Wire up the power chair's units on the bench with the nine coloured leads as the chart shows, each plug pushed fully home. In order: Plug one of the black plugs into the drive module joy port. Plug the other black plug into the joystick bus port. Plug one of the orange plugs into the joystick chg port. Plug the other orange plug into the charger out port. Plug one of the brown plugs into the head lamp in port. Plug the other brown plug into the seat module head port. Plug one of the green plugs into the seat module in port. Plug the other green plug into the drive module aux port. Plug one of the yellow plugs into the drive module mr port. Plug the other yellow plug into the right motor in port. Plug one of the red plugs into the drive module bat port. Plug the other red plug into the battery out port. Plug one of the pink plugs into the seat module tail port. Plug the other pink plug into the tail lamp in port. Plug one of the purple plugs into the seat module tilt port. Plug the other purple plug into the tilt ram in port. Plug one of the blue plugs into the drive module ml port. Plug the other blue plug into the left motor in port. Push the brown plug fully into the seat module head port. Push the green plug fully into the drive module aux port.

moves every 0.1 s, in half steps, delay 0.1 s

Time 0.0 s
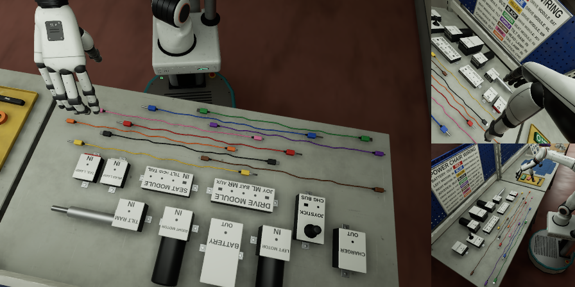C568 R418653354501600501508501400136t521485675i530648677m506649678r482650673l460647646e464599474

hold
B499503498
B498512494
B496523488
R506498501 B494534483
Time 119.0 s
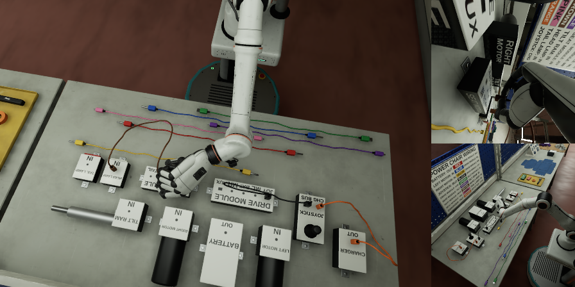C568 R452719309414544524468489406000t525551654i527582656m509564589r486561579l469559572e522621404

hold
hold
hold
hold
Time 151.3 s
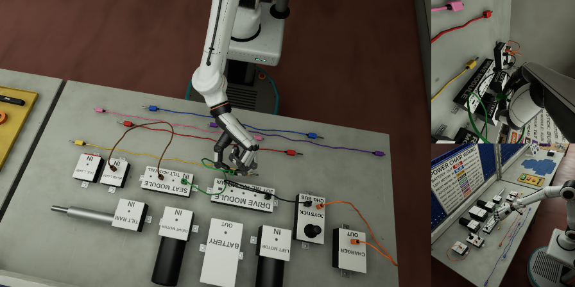C568 R509704303477550417597504476003t524550654i526584656m509564589r486560580l469559573e515597435

R463506472481484504500
R472518476489492502500
R483528484
R493528494
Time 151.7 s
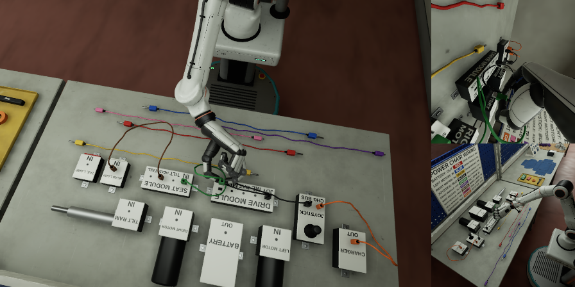C568 R503707297482542411598504482003t524550654i526584656m509564589r486560580l469559573e509602427

R498520502
R500510502
hold
hold
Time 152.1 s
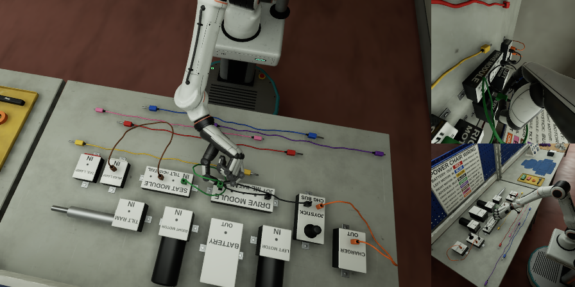C568 R502710296482542411598504482003t524550654i526584656m509564589r486560580l469559573e508604426

hold
R502514502498498500500
R502528502497496497500
R500534502497496497500
R502526502496496499500
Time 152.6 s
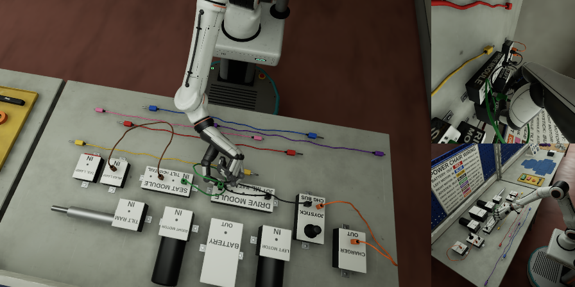C568 R503715296484541410599503484003t524550654i526584656m509564589r486560580l469559573e506607422

R502514502496498499500
hold
hold
hold
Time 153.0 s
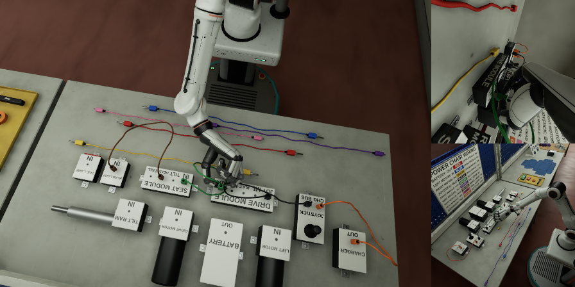C568 R503718296485539409599502485003t524550654i526584656m509564589r486560580l469559573e506608421

hold
R498500502
R498504502500502498500
R500508502
R500510502
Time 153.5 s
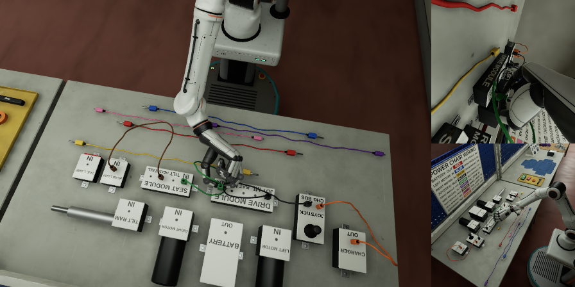C568 R502718296485540410599501484003t524550654i526584656m509564589r486560580l469559573e505609420

R500512502
R500510502
R500508502
hold
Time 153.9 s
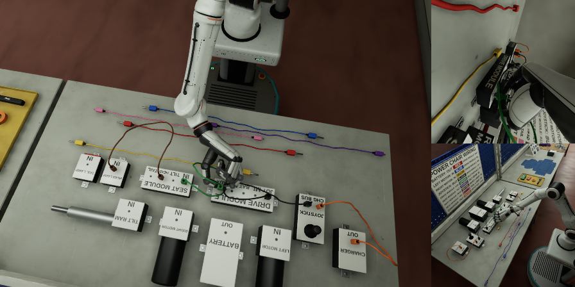C568 R503720296485540409599501484003t524550654i526584656m509564589r486560580l469559573e505610419

hold
R500500502
hold
R500504502500500498500
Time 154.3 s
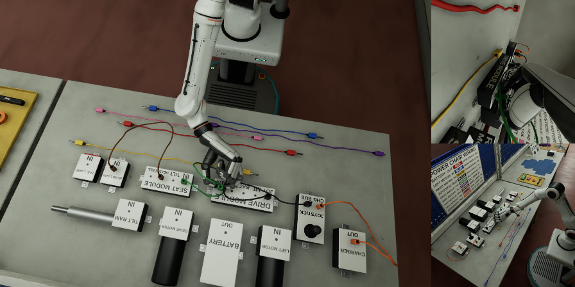C568 R503721297485540410599501484003t524550654i526584656m509564589r486560580l469559573e505610419

R498508502499500496500
R498510502499500496500
R498514502499500494500
R498516502499500494500
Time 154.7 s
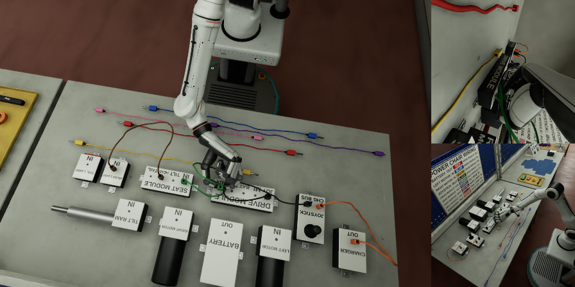C568 R503721296486540409599498484003t522550654i526585656m509564589r486560580l469559573e504611418

R498518502499500494500
R498522502
R498524502
R498518502
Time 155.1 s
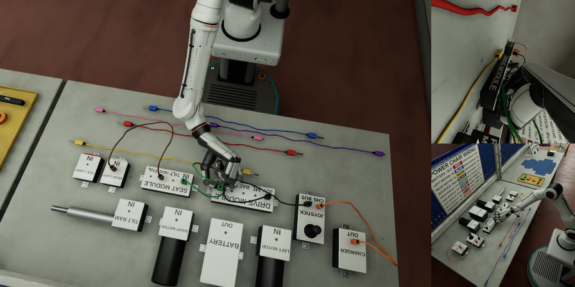C568 R502723297488539409599495484003t522550654i525585656m509564589r486560580l469559573e503613416

R498520500
hold
hold
hold
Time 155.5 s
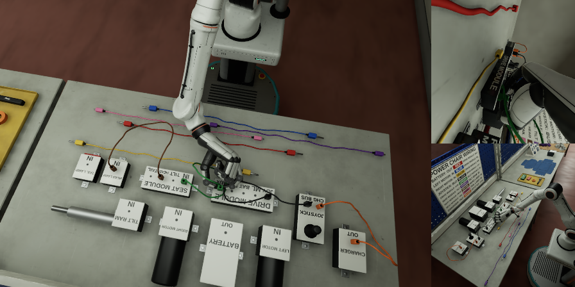C568 R502723297488539409599495484003t521551653i525585656m509564589r486560580l469559573e503613416

R500506502
R500498502t505510496i502489495m500499504r500500502l501499502
R500496500t504499499i500499498m500497510r500498508l502497504
Rt503492502i499506500m500500511r500498507l500499507
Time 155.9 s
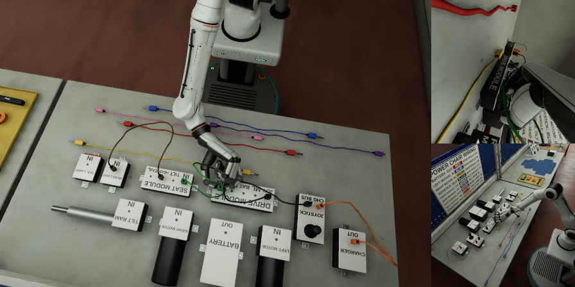C568 R502723297488540409599495484002t522550653i526585656m509562593r486559583l470558575e503613417

Rt502490502i499507501m500501510r500498510l500498505
Rt501491501i499507501m500500507r500499507l500499503
Rt500497500i499505501m500499505r500498504l500500502
R501494506r500500502l500500502
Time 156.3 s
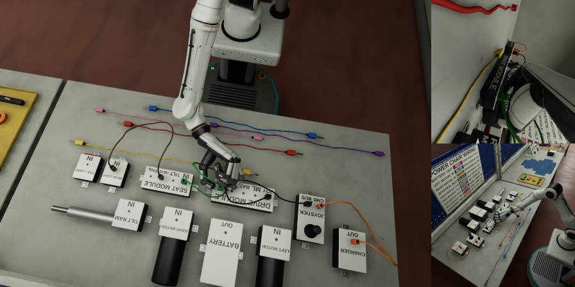C568 R502723296487540409599495484016t525540655i524593657m509562604r486557593l469556580e503613417

R501474515l500500502
R502448527i500498500l501500502
R505428544l501500502
R507424555
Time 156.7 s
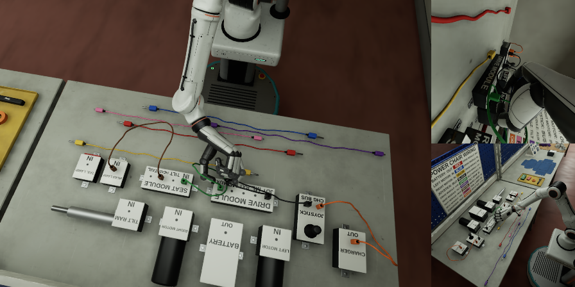C568 R503713302487540409599495484015t525541655i524593657m509562605r486557594l470556583e506605425

R506436548l500499502
R504454538
R502478519
R501492506
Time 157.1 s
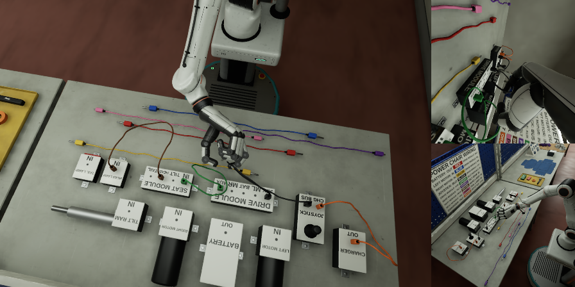C568 R504703310487540409599495484015t525541655i524593657m509562605r486557594l469555585e509598435

hold
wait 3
Rt500499500i500500499
R500496502t499494500i499506500
R500492502t498488504i498511504
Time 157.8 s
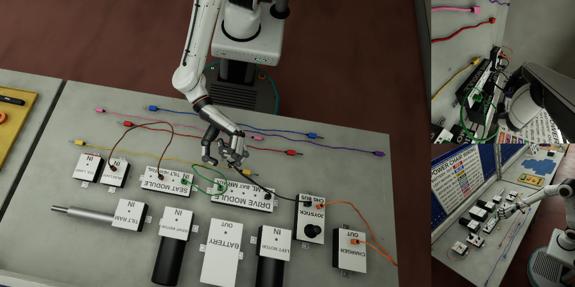C568 R504703310488540409599495484017t524539655i524594657m509562605r486557594l469555585e509598435

R501488504t494486513i497515515
R503486505498500502500t497485519i498512519
R505486505t500485515i500511513
R507486506498500500500t503485508i501512506
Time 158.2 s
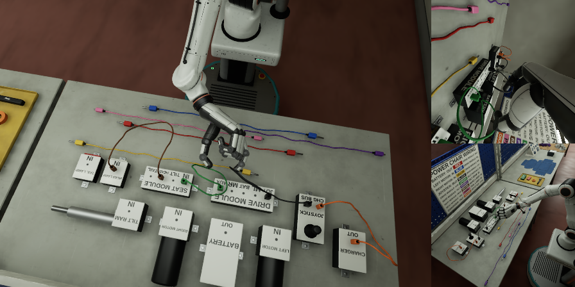C568 R505700310487539409599495484046t521520674i521612676m509562605r486557594l469555585e510597437

R509488508t501482503i500519502
R508490510t502483501i500518501
R510492510500498500500t501482500i500518500
R510494508t499487500i500511500
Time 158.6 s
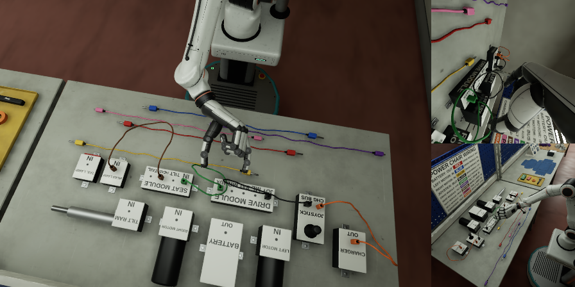C568 R507698312488539409599495485079t523498677i522635678m509562605r486557594l469555585e512596439

R510494508506506499500i500507500
R512492509515516499500
R515492507519524498500
R515494507521528496500
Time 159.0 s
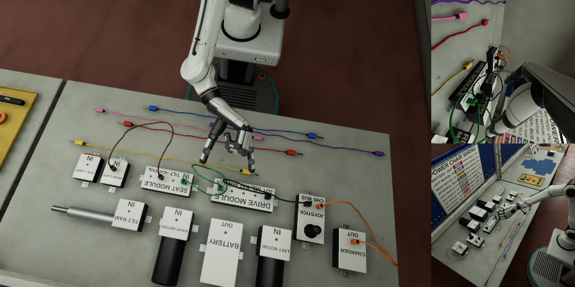C568 R509698313479547414596496474090t521490677i521642678m509562605r486557594l469555585e516593444

R515494507522530494500
R514494509520530494500
R515496507517530495500
R513496507515530495500
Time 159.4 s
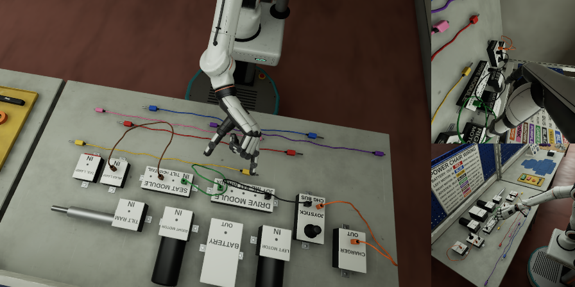C568 R511698315463560429588498452090t521490677i521642678m509562605r486557594l469555585e522590451

R513496507514532493500
R513496507514532491500
R513498507514530491500
R511498506515530489500
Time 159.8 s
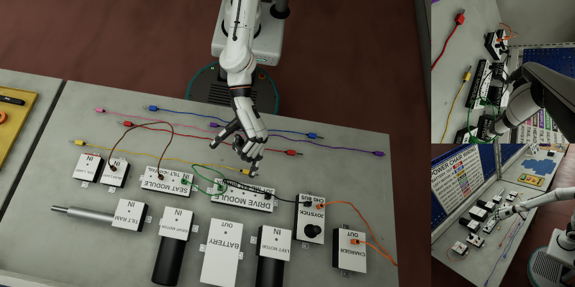C568 R513699317452570447574499432090t521490677i521642678m509562605r486557594l469555585e526589454

R511498506515530487500
R511498504513528486500
R511498506514528484500
R509498506516526483500
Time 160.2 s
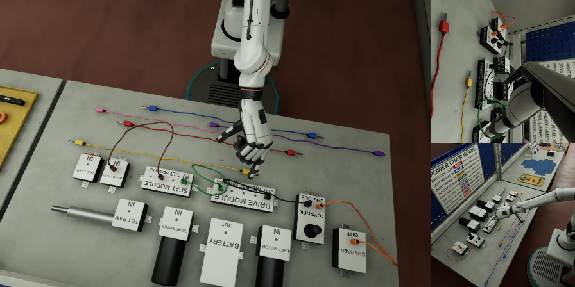C568 R516700320451581467556501417090t521490677i521642678m509562605r486557594l469555585e527589453

R509500506516524481500
R509502506514524481500
R507500506513524478500
R507500506511524478500
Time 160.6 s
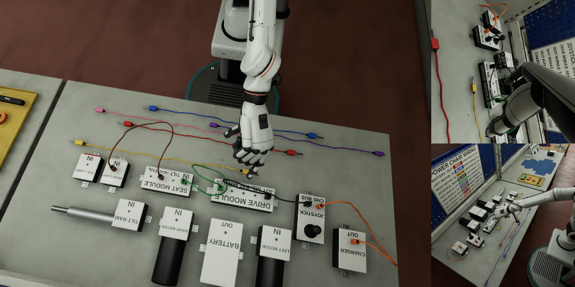C568 R519701322460590486540504408090t521490677i521642678m509562605r486557594l469555585e528590450

R507500508509524477500
R507502508509524475500
R505502507507524475500
R505504507507524477500
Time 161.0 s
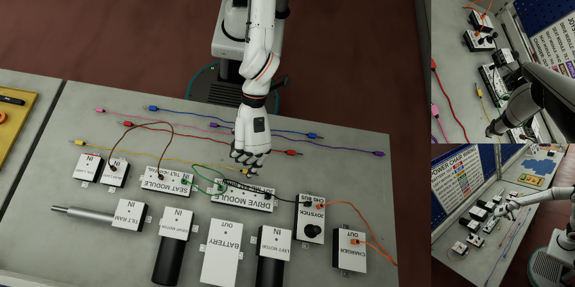C568 R521702323476597499523505403090t521490677i521642678m509562605r486557594l469555585e527591448

R505504507505524477500
R507504508503524476500
R506504509503524478500
R504506509501524478500
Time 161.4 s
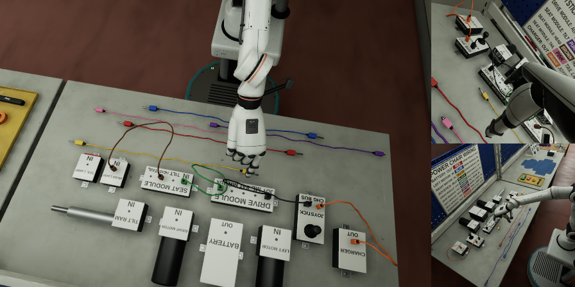C568 R524704325494600505505505400090t521490677i521642678m509562605r486557594l469555585e526591448

R502508509501524478500
R504508509501524478500
R505508507499526477500
R503510507498526479500
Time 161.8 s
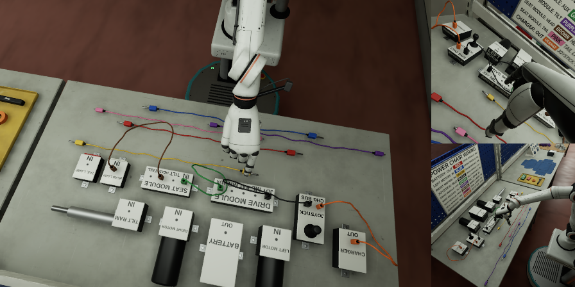C568 R526706326512599505486506401090t521490677i521642678m509562605r486557594l469555585e526591448

R501510506500520482500
R503510507501516486500
R503512507502510492500
R503512505
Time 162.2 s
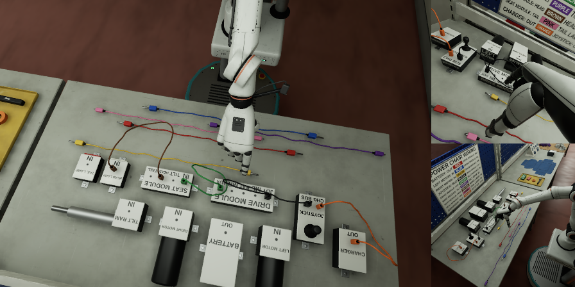C568 R527708327523597503475509404090t521490677i521642678m509562605r486557594l469555585e525591448

R502512502502498500500
R502512502
hold
R500500502
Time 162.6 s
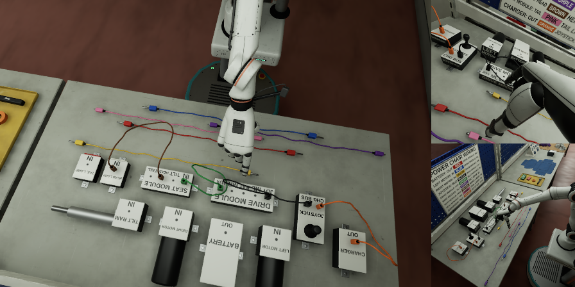C568 R528711327523597504475510404090t521490677i521642678m509562605r486557594l469555585e525591446

hold
hold
R500504502502500498500
R500510502
R500512502502500500500
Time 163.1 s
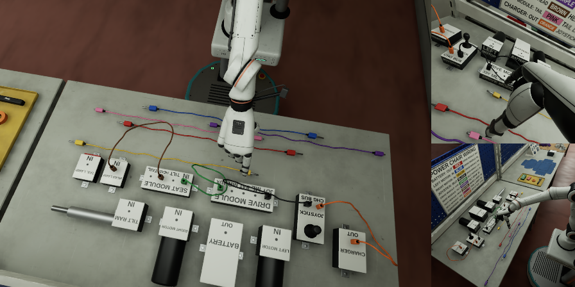C568 R528712327523597505475511404090t521490677i521642678m509562605r486557594l469555585e525592445

R500512502502500500500
R500512502
R500514502502500500500
R500512502
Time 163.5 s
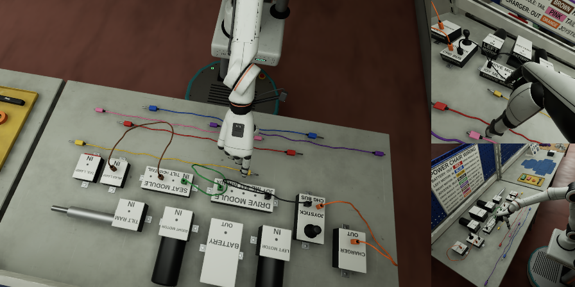C568 R528715327523597507475513404090t521490677i521642678m509562605r486557594l469555585e525593443

R500510502502500498500
R499508504
R498504502
R500502502
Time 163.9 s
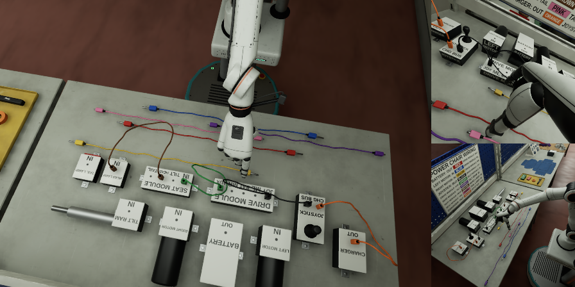C568 R528717328524597508476514404090t521490677i521642678m509562605r486557594l469555585e525593441

hold
hold
hold
R499506504
R499516504
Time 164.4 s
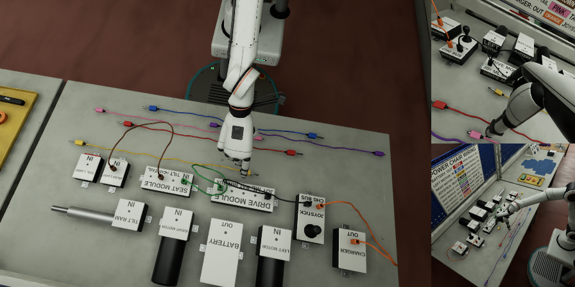C568 R528718328524597508475514404090t521490677i521642678m509562605r486557594l469555585e525593441

R501526504502502500500
R501530504
R502532502
R500530502
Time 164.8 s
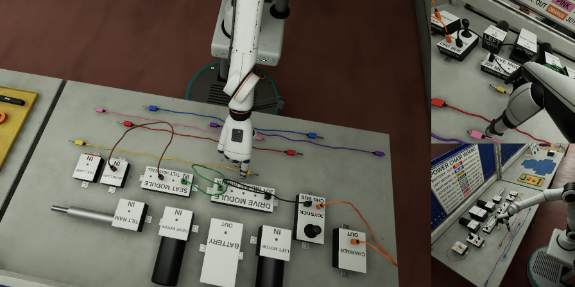C568 R528725328524597509475515404090t521490677i521642678m509562605r486557594l469555585e524595437

R500522502500500502500
R499516504
R500506502
R499500504
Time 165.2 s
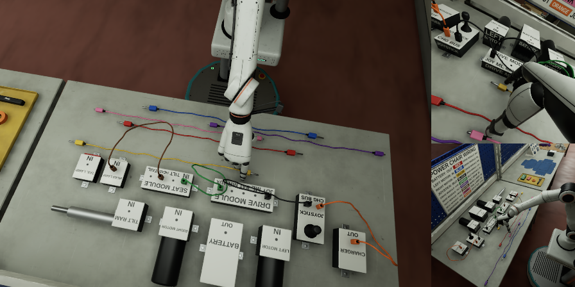C568 R528729328523597509475515404090t521490677i521642678m509562605r486557594l469555585e524596435

R500498508
R503498515
R505498524
R506498530
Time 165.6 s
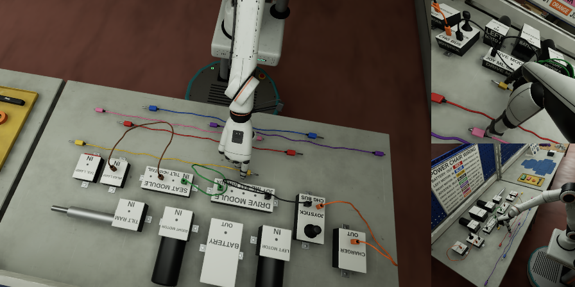C568 R529729331523597509475515404090t521490677i521642678m509562605r486557594l469555585e525595437

R507498534
R507498534
R506498528
R505496517
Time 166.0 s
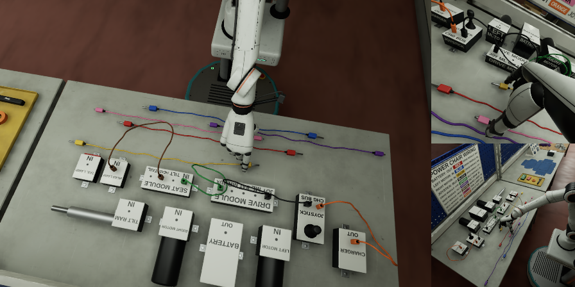C568 R531729338523597508474514404090t521490677i521642678m509562605r486557594l469555585e525593442

R501486506
R498472500
R498460498
R498458500
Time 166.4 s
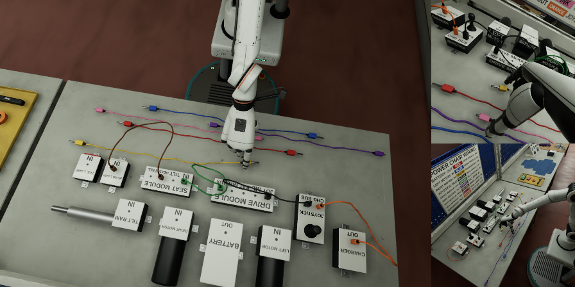C568 R531724338523597509474515404090t521490677i521642678m509562605r486557594l469555585e526592446

R498472502
hold
R500500502
hold
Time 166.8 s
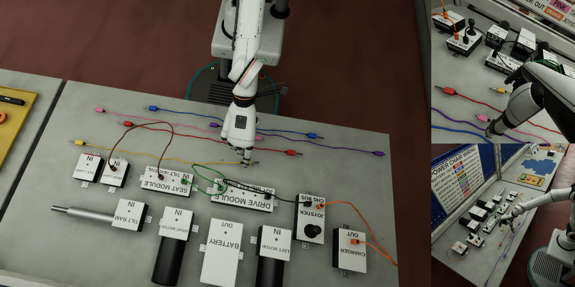C568 R531720338523597509474515404090t521490677i521642678m509562605r486557594l469555585e526591447

Rt500502500i500497500
R499498512497496497500t500508500i500491500
R497500522495492495500t500511500i500488500
R495500534493492492500t500510500i500489500
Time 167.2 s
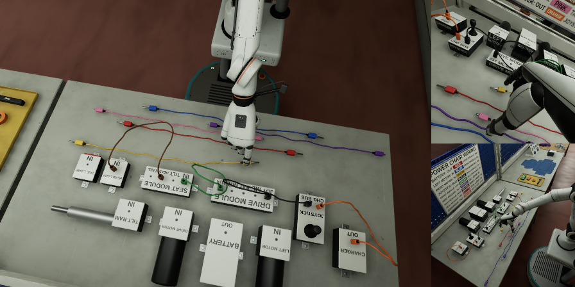C568 R531721340524597508478513403078t522498677i522633678m509562605r486557594l469555585e525590449

R496504540494492491500t500510500i500489500
R495508542494490491500t500510500i500489500
R494514540493488492500t500510500i500489500
R494520536494488491500t500509499i500489496
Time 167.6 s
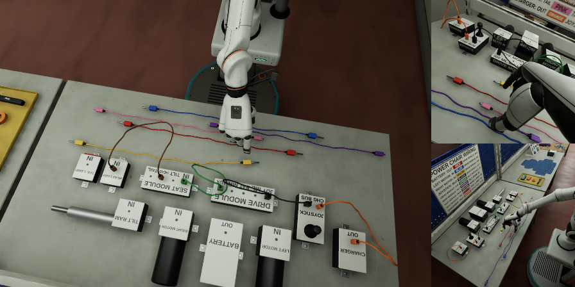C568 R530722348529595505486509401058t522511677i522619678m509562605r486557594l469555585e524589454

R495526532494488489500t500509499i500489489
R495530523492486488500t500509496i501488481
R497532516490484488500t500509491i502489483
R496528507492484488500t501510483i502490490
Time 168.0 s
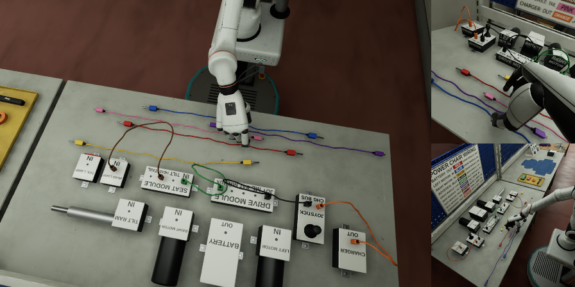C568 R530729353537593502497504400037t522523673i523602660m509562605r486557594l469555585e521591450

R497520503494486489500i502490497
R498510502496492491500t501504489i501494499
Rt501507494i500496500
Rt501511496
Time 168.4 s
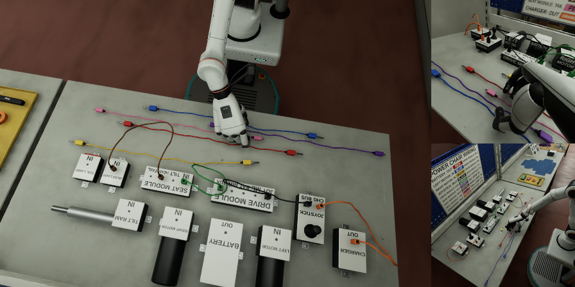C568 R530731353543590502504500400024t523532656i525593656m509562605r486557594l469555585e517593444

Rt501510498
Rt500500501i501496499m500500499r500500499l501500499
R500498500t500499500i500499500m500500501r499500500l501500500
R500498490500498500500t500499499i500498499m499500500
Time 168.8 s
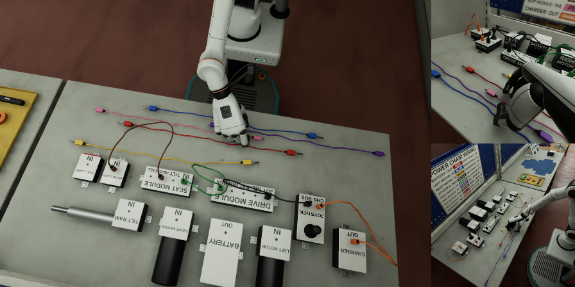C568 R530731353543590502503500400017t524538656i525590656m509562605r486557593l470555584e517593444

R499498477500494500500t501508497i501494498m500500497r500500497l500501497
R497498465500492502500t501502500i500500499m500501500r501500500l500501500
R497498454500492502500t500502501i499503501m500500501r500500501l500500501
R496498450500492500500t500499501
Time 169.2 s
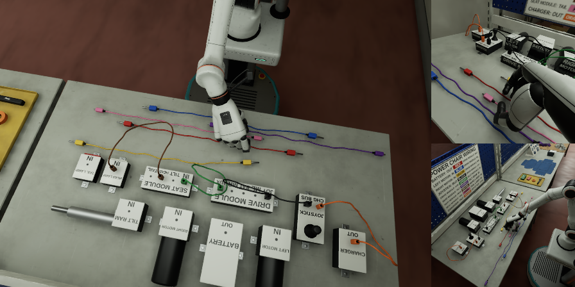C568 R529731346542591504509501400013t524542654i525590656m509562604r486557593l470556584e516595439

R496498450500492500500i500502501m500500501
R498496453500492500500
R498496451498492502500
R496498450498494502500
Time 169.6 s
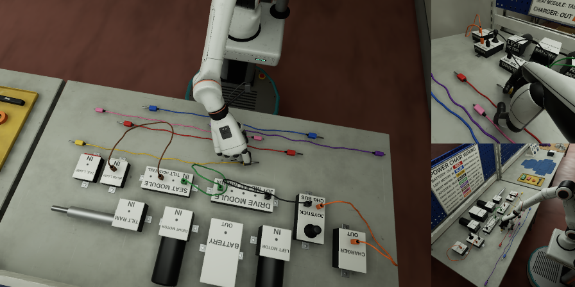C568 R529731334541591508516501401014t524542654i525592657m509562605r486557594l469555585e514600430

R496500452498496500500
R496508462
R497518475
R501522488
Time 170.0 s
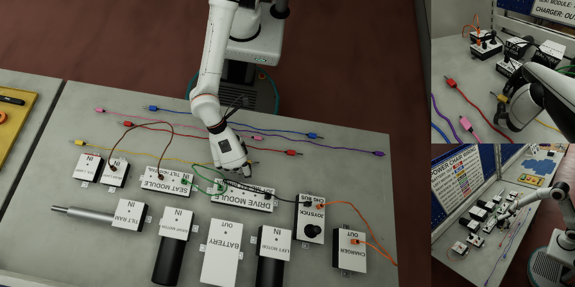C568 R528734325541591509518501402014t524542654i525592657m509562605r486557594l469555585e513605423

R500520498
R500510502
hold
R500498502
